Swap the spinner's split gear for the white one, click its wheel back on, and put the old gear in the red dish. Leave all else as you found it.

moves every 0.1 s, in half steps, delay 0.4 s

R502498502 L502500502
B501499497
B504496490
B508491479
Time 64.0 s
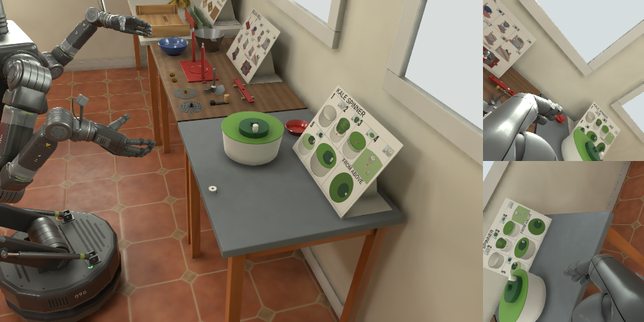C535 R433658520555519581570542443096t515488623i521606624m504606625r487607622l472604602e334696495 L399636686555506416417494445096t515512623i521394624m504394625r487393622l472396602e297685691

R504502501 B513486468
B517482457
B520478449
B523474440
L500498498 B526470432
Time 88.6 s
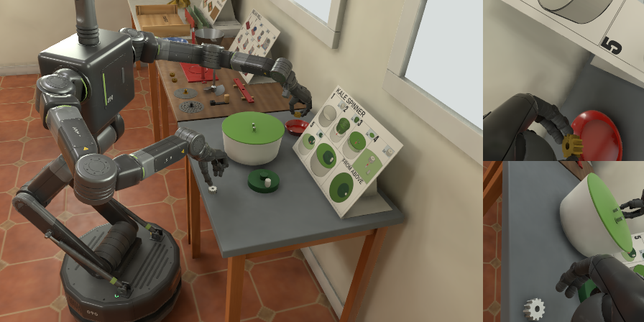C535 R489705528522597490538500592042t515518624i524575626m506575625r490540566l479539559e421650450 L572700635494596527400494497023t515473624i524434626m506436625r490459558l478459552e479651655

L496498499
hold
R496508499
R494526501
R492538500
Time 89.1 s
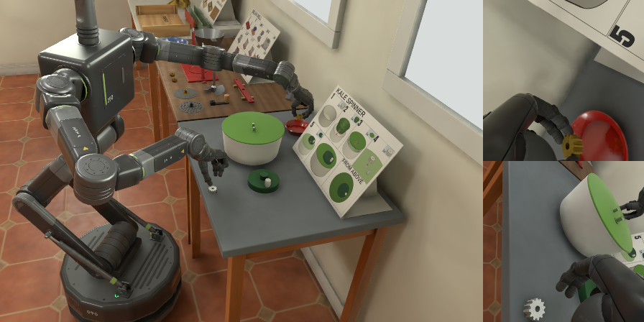C535 R489705528522597490538500592042t515518624i524575626m506575625r490540566l479539559e421650450 L573701636494596527400495495023t515473624i524434626m506436625r490459558l478459552e479652654

R494538501
R496532501t500505500i500495500m500495500
R498528502
R498522500i500494500m500495500
R498514500t500504500i500494500m500495500
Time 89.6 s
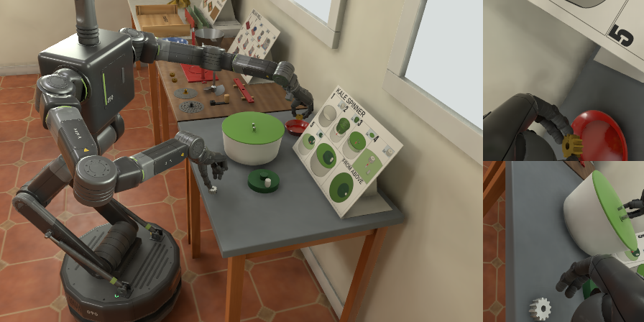C535 R488711528522597490538500592042t515518624i524575626m506575625r490540566l479539559e421653450 L572701636494596527400495495023t515473624i524434626m506436625r490459558l478459552e479652654

R498508500i500494500m500495500
Rt500504500i500494500m500495500
Rt500504500i500494500m500495500
Rt500499500i500499499m500495500
Rt500499500m500495500
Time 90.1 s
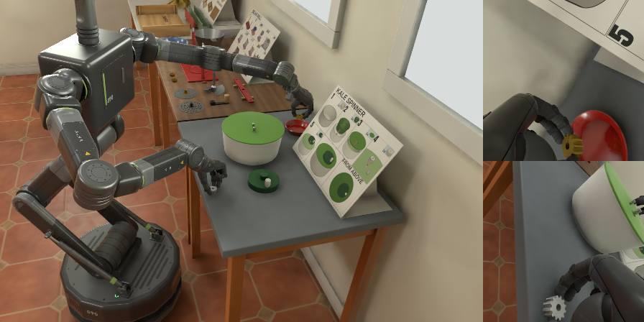C535 R488716528522597490538500592028t515524624i524567626m506568625r490540566l479539559e420656451 L572701636494596527400495495023t515473624i524434626m506436625r490459558l478459552e479652654

Rt500506499i499496499m500499499r500500499
Rt501510498i499495499r500500497l500500498
Rt501508499i500496500
Ri500496499m500499499r500500497l500500497
R498494500t501507499i500495499m500498499r500500497
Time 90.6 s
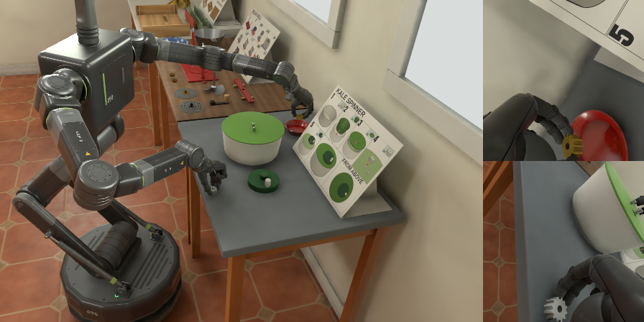C535 R488717528522597490538500592024t515524625i524564625m506562626r490540566l479539559e420656451 L572701636494596527400495495023t515473624i524434626m506436625r490459558l478459552e479652654

R498474500t501508498r500500497l500500498
R500448502r500500497l500501498
R504422511500502498500t501506499r500501498l500501498 L498496500
R512408523500506500500t501505499e527460506
R520400543500510500500r499502500e547456522
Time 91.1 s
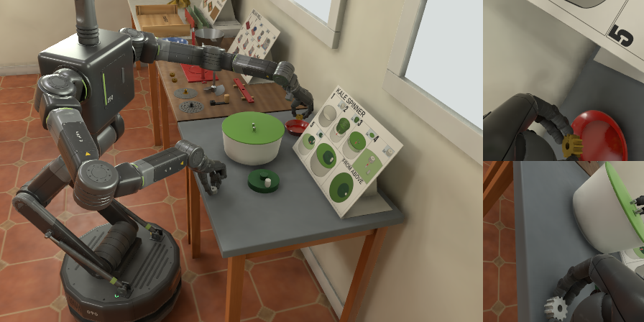C535 R488716528522597490538500592023t515526625i524564626m506563625r490540562l479539556e420655451 L572701636494596527400495496023t515473624i524434626m506436625r490459558l478459552e479652654

R531398559500512500500m500499500e562456537
R536402573500514500500e571460551
R541408580500514500500e577462565 Li499506498m500504498r500499499
R544416586500514500500e577460575
R546422593500512500500e575458585 Lt502492499e499506496
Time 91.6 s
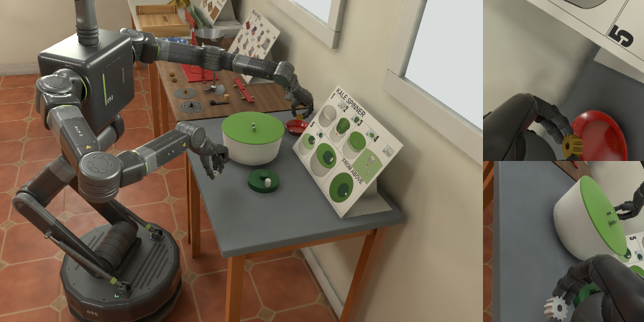C535 R491697533522597490542500591023t515526624i524563626m506563625r490541559l478541554e428647454 L572701635494596527400495495023t515473624i524434626m506436625r490459558l478459552e479652654

R546432595500512500500e569460592
R549440600500512498500e565462601
R551450602500514498500e558466608
R554460605500514498500e549470612
R554476607500512498500t502507499e541478621
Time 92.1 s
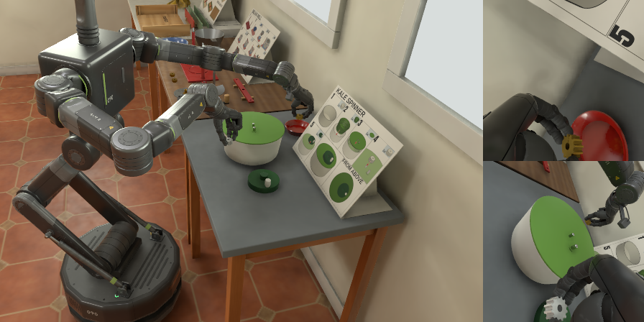C535 R502677553520597487552501585023t515526624i525563626m506563625r490542560l478541554e446637472 L572701636494596527400495495023t516473625i524435625m506437625r490458557l478458552e479653654

R552496604500512498500i498494498m500498499r500500499e531476620
R547518589500510498500t502508498l500500499e521480608 Lt500491498m500503499
R537536567500510498500r500501498e512496584
R523546537
R509546516l501501499
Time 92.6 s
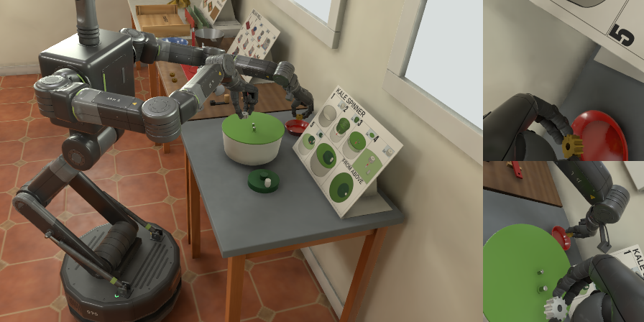C535 R515668579519597485561501579023t515526624i524563626m506563625r490542560l478541554e457629500 L573701636494596527400495496023t516473625i523435625m506437625r490458557l478458552e479652654

R502532502500502498500
R498514500t501505499i500495499m500499500
Rr500499501l500499501
Rt501506499
Rm500499500
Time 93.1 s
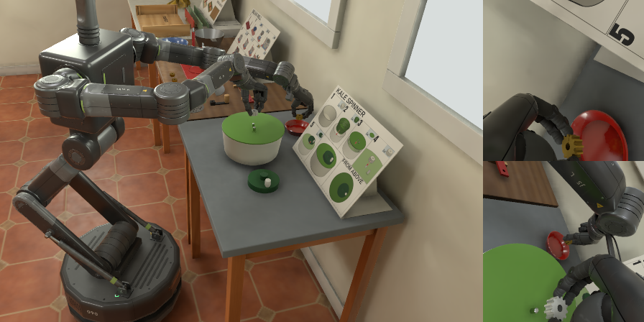C535 R522677591518597484565501576022t515526624i524563625m506563625r490543558l478541553e459631512 L573701636494596527400495496023t516473625i523435625m506437625r490458557l478458552e479653654

R499504496
R499514494
R499522494
R498524498
R498522498
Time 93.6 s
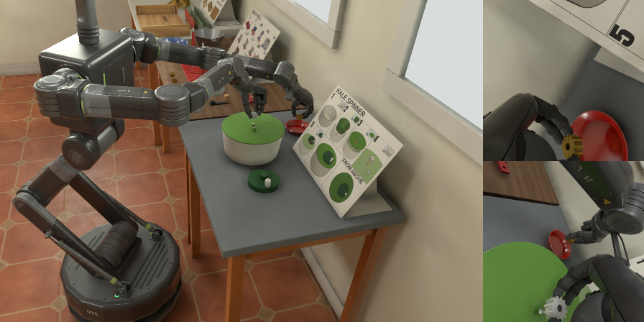C535 R522678591518597483566501575023t515526624i524563626m506563625r490542559l478540553e459632512 L572701636494596527400495495023t516473625i523435625m506437625r490458557l478458552e479653654

R498518500
R496514499
R496514499
R496512499
R498512498
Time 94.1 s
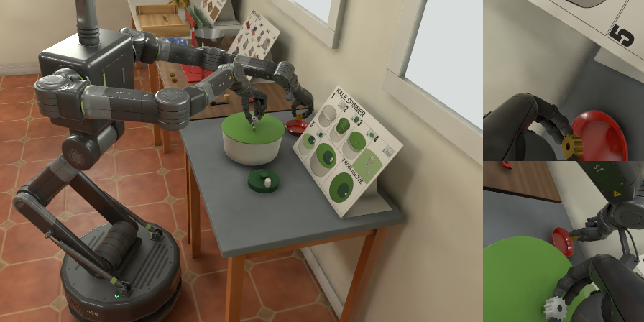C535 R523683591518597483566501576023t515526624i524563626m506563625r490542559l478540553e459635512 L572701636494596527400495496023t516473625i523435625m506437625r490458557l478458552e479653654

R498508498 Lt499491498i500505499m500502500
hold
hold
hold
R496500499t501503500i499497500 Lt502491498m500504499
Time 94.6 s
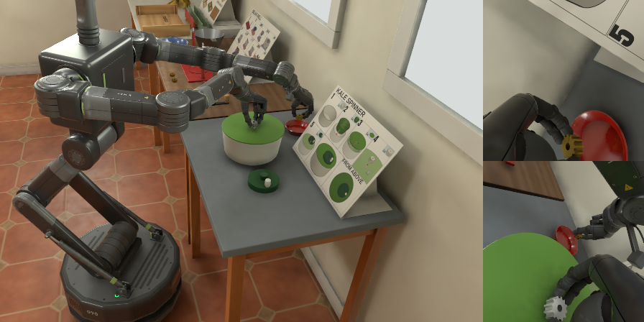C535 R523687591518597483566501576023t515526624i524563626m506563625r490542559l478540553e459637512 L572701636494596527400495496023t516473625i524435625m506437625r490458557l478458552e479653654

Rt500499500i500499500m500499500
Ri500501500m500501500
Rt500499500i500502500m500503500
Rt500498500i500503500
R498496498t500497500i500504500m500504500
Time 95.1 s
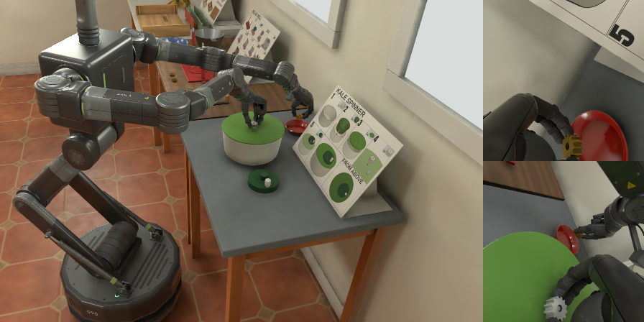C535 R523687591518597484566500575023t515525624i524563626m506563625r490542559l478540553e459637512 L572701636494596527400495495023t514473625i524435625m506436626r490458557l478458552e479653654

R498476498t500493500i500513500m500510500r500500502l500500502
R499450496t500500499i500509500m500503500r500498503l501499502
R500432480500498498500t500496500i500508500m500506500r500498503l501498503e500462482
R505434456498494498500t500496500i500504500m500505500r500498503l501499503e497464465
R514452421499492496500t500496500r500500502e492476437
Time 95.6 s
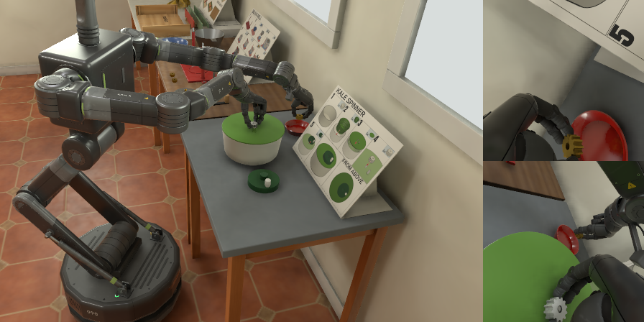C535 R523687591518597483566501576030t515522625i524566626m506567625r490542559l478540553e459637512 L572701636494596527400495495023t515473625i524435625m506436626r490458557l478458552e479653654

R519476398499490496500r500500502l500500502 Lt502491498i498505499
R522506380497488495500r500500502
R520526382497488495500r500500502l500500502
R518548389497488495500
R519562398497488495500r500501501
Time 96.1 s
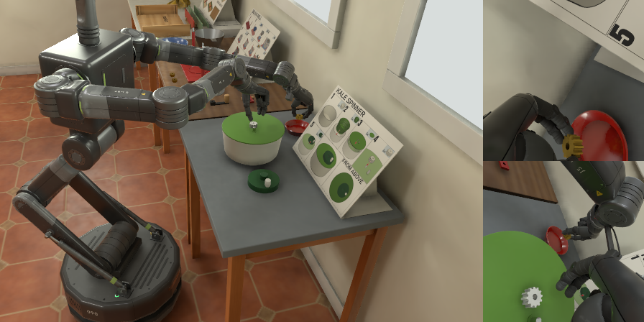C535 R525675581521596484563500578046t515516624i524577626m506577625r490540563l479539558e458631501 L572701636494596527400495495023t515473625i524435625m506436626r490458557l478458552e479653654

R518574412495488495500e477540452
R516578422497490495500
R510572441497492495500
R507560456498494498500
R502534478498496498500
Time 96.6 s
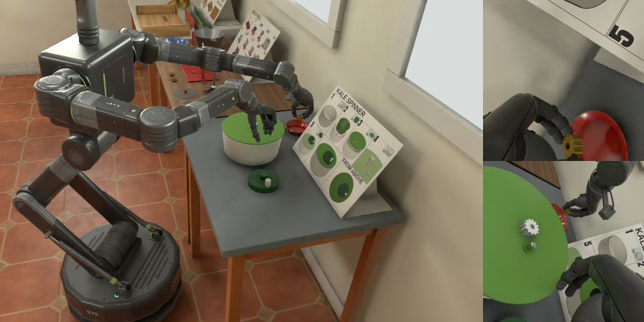C535 R530684555526595483554500584046t515516624i524577626m506577625r490540566l478539560e452639483 L572701636494596527400495495023t516473625i523434626m506436626r490458557l478458552e479653654

R500514490
hold
R498498500
hold
hold
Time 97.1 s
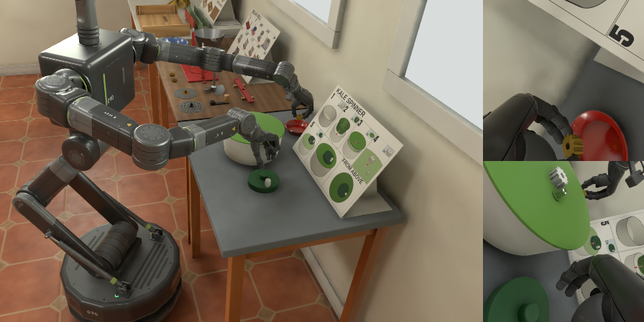C535 R533698544530594483550500587046t515516624i524577626m506577625r490540566l478539560e449646480 L572701636494596527400495496023t516473625i523434626m506436626r490458557l478458552e479653654

hold
R496496499
hold
hold
R498496500
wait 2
R496520497
R496540497
R495548497
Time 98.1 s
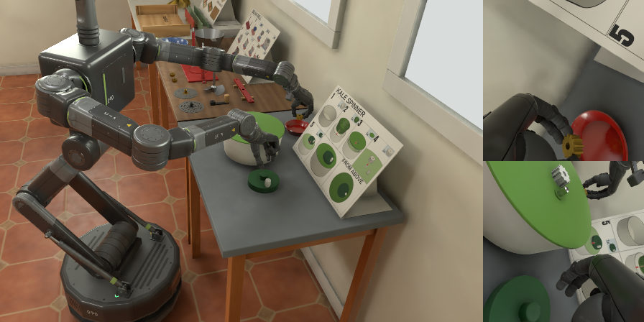C535 R533698544530594483550500587046t515516624i524577626m506577625r490540566l478539560e449646480 L572701636494596527400495496023t516473625i523434626m506436626r490458557l478458552e479653654

R496536497t500503500i500496500m500497500 Lt500492498m500503498
R496530499t500505500i500494500m500495500
R498528500i500494500m500495500
R498522500t500504500i500494500m500495500
R498512498t500504500i500494500m500495500
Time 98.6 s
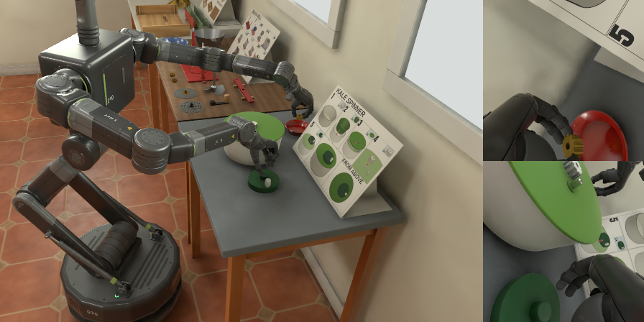C535 R533706544530594483550500587045t515517624i524577626m506576625r490540566l478539560e449650480 L573701636494596527400495496023t516473625i523434626m506436626r490458557l478458552e479653654

Ri500494500m500495500
Rt500504500i500494500m500495500
Rt500504500i500494500m500495500
Rt500504500i500494500m500495500
Rt500499500i499498500m500494500
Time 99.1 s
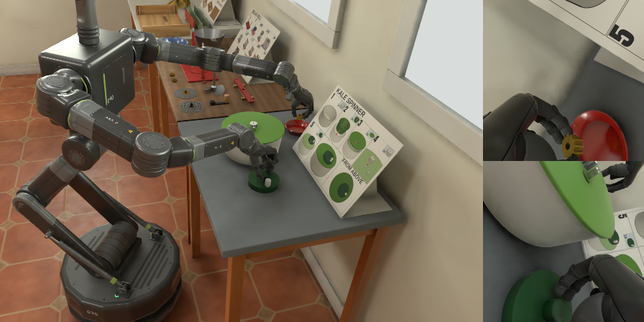C535 R533711544530594483550500587030t515523624i524567626m506568626r490540566l478539560e448652481 L572701636494596527400495496023t515473625i523434626m506436625r490458557l478458552e479653654

Ri499499499m500494500
Rm500494500
Rt500506499i500495499m500499499
Rt501514497i499492498m500497497r500500498l501501498
Rt501515497m500497497r500500497
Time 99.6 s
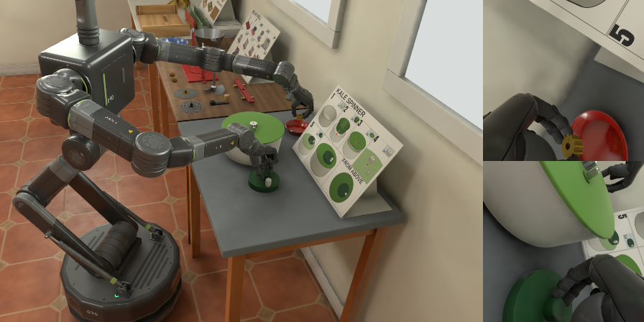C535 R533711544530594483550500587024t515523625i524562626m506560626r490540566l478539560e448652481 L572701636494596527400495495023t515473625i523434626m506436625r490458557l478458552e479653654

Rt501516497i499492498m500495498l501500497
Rm500494498r500500497l501500497
Ri499491497r500500497
Rt502515496i498491497r500500497l500500498
Rt502516496r500500497l500500498
R496486499t502517496i498491497l500500498e504488501
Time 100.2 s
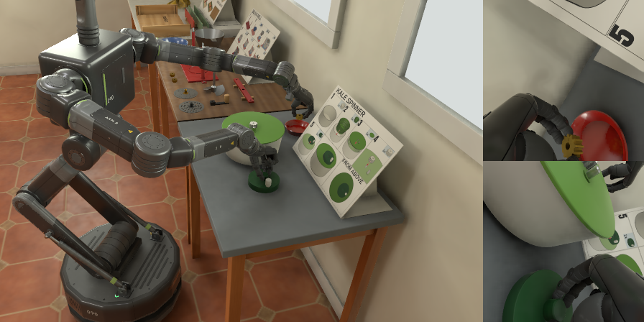C535 R533711544530594483550500587020t515525624i524561626m506560625r490540563l479539557e448652481 L572701636494596527400495496023t515473625i523434626m506436625r490458557l478458552e479653654

R496464499m499493497r500501497l500501498e505476497
R498436498500498500500i498490497l500501498
R496416497500496500500t503518496
R492402498500494500500t503518495r500501499l500501499
R489392506500492500500t503520494i498488496m500492496l500501499
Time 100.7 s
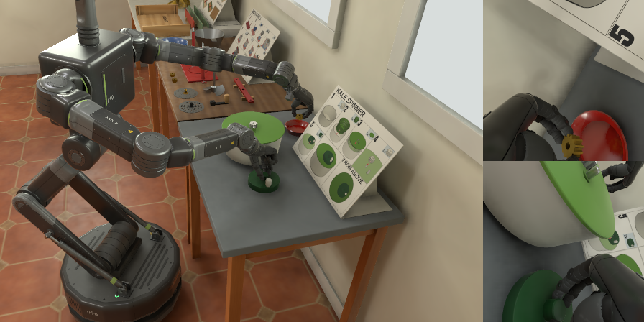C535 R532710544530594483550500587020t515525625i524561626m507559625r490540559l479540554e449650481 L573701636494596527400495495023t515473625i523434626m506436625r490458557l478458552e479653654

R489384516500492500500t503521494r499501499e510442502
R487384526500492500500i498487495r499501499e511438508
R483390543500492500500
R480402559500490500500
R478418579500490500500 Lt499491498i500505499m500502500
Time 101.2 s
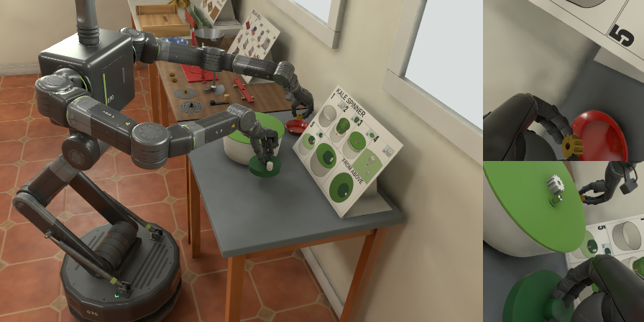C535 R532689544531594484546500589020t515525624i524561626m506559625r490542557l478541551e449640478 L572701636494596527400495496023t515473625i523434626m506436625r490458557l478458552e479653654

R477442593500492502500
R477468603500492500500
R478494608500492500500e522488572
R479520594500492500500e518500563
R481538576500494500500 Lt502492498m500504498
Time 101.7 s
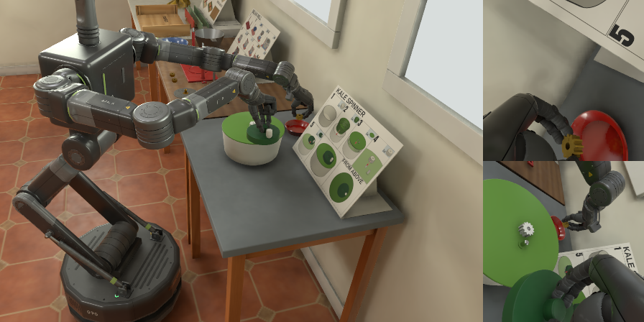C535 R528665558532594487539500592019t515525624i525560626m507559625r490542556l478542551e453628486 L572701636494596527400495495023t515473625i524434626m506436625r490458557l478458552e479653654

R486546548500496498500
R491546525502496498500
R494536509
R496520501
hold
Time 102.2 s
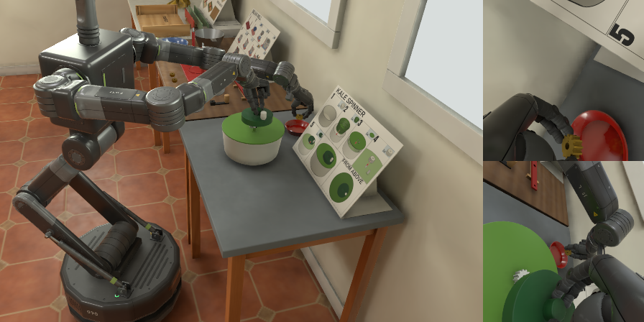C535 R524668581532594488534501594019t515525624i525560626m507559625r490542556l478542551e458629500 L572701636494596527400495496023t514472624i524434626m506436625r490458557l478458552e479653654

hold
R496500497502500502500
R497502495503500505500
R499504496
R498504498
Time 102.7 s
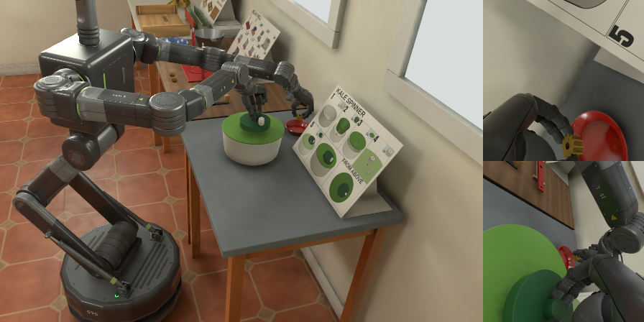C535 R523674583532594489532500595019t515525624i525560626m507559625r490542556l478542551e458632500 L573701636494596527400495496023t515473624i524434626m506436625r490458557l478458552e479653654

R498508500 Lt502492498i499506498m500503499
R496510499t504521494i497487495m499493497r500501500
R496512499
R496512499
R498512498
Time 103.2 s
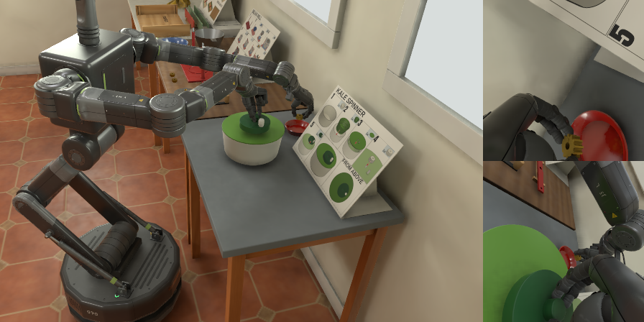C535 R523676583530595491532499595019t515525624i525560626m507559625r490542556l478542551e458633500 L573701636494596527400495495023t515473624i524434626m506436625r490458557l478458552e479653654

R498512500
hold
R496502499
hold
hold
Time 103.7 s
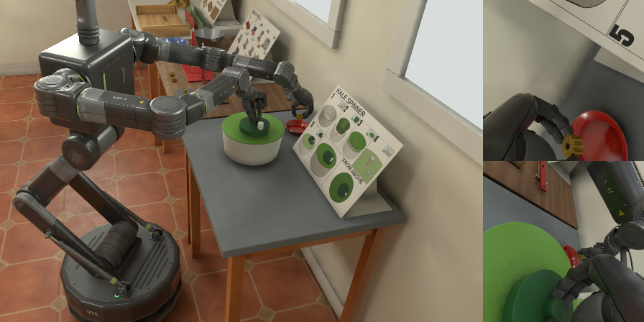C535 R523679583530595490532499595020t516525624i524561626m506559625r490543556l478542551e458635500 L572701636494596527400495496023t515473624i524435625m506436625r490458557l478458552e479653654

hold
R496510497
R496522499
R496532499
R498540498
R499542496t502521494i498490497m500492497
R499536496
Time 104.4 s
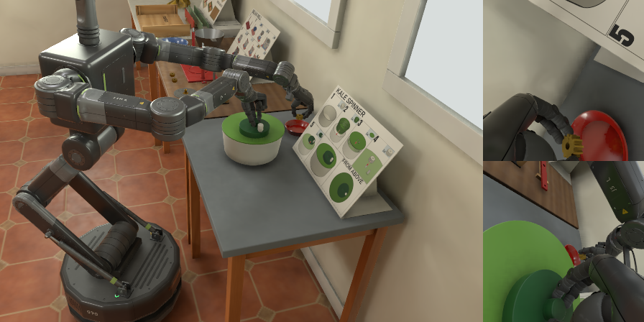C535 R523681583531595491532499595019t515525624i524560626m506559625r490543556l478542551e457636500 L572701636494596527400495495023t515473624i524435625m506436625r490458557l478458552e479653654

R497520495e500498500
R497502495e500490500
R499494496
R497488495
hold
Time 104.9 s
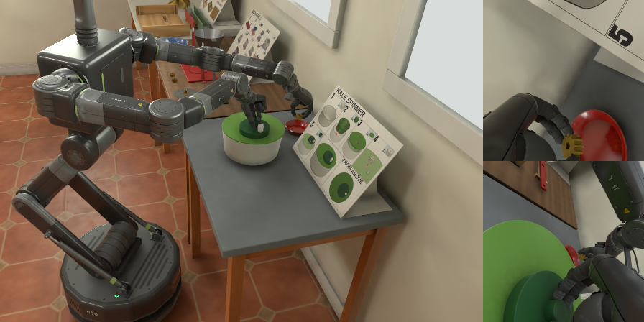C535 R523682583532594492532497595020t513524624i523559625m506558624r490543556l478542551e458637501 L572701636494596527400495496023t515473624i524435625m506436625r490458557l478458552e479653654

Ri498488496m499492496
hold
hold
L501522496
L502546492
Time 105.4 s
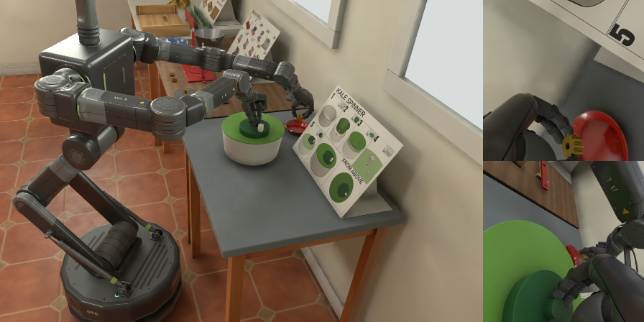C535 R523681583530595491532499595020t515525624i524561626m506559625r490543556l478542551e458635500 L573701636494596527400495495023t515473624i524435625m506436625r490458557l478458552e479653654

R498498498 L502556492
Rt501520495 L499544496e502506490
L498534500
R496500497t500515496i498491497m500493497 L498530500t501493499i499504499m500502500
Rt500505499i499497499m500498499 L498520498t500498500i500501500m500501500
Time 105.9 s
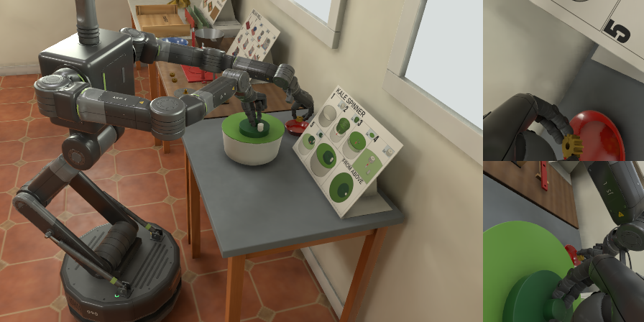C535 R523680583530595491532499595020t515525624i524561626m506559625r490543556l478542551e457635500 L573707635494596527400495496023t515473624i524435625m506436625r490458557l478458552e479655652

R498502498t500499500i500501500m500501500 L496510497t500501500i500499500m500499500
Rt500499500i500501500m500501500 Lt500501500i500499500
Rt500498500i500501500m500501500 Lt500502500i500498500m500498500
Rt500498500i500502500m500502500 Lt500502500i500497500m500497500
Rt500495500i500507500m500507500r500499501l500499501 Lt500505500i500493500m500493500r500501501l500501501
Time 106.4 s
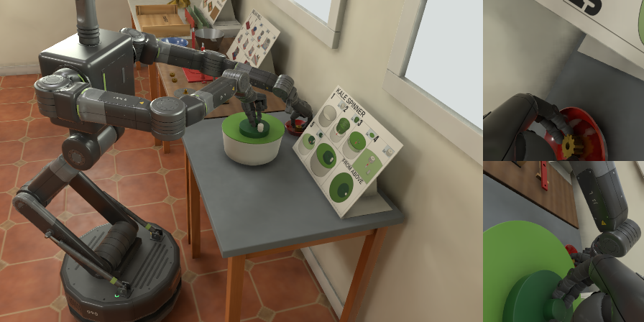C535 R523681583530595491532499595021t515524624i524561626m506559625r490543556l478542551e458636500 L573715635494596527400495496024t515474625i524434626m506436625r490458557l478458552e479656650

R496498499t500491500i500515499m500514500r500500503l500499504 Lt500506500i500490500m500492500r500500502l500501504
Rm500514500r500499504l500499503 Li500489500r500501506
Rt500496500i500508500r500499503l501499505 Li500491500m500497500l500500503
Rt500501500i500502500r500497504l501499504 Lr500500504
Rr500498504l501499504 Lm500499500r500500502l500500502
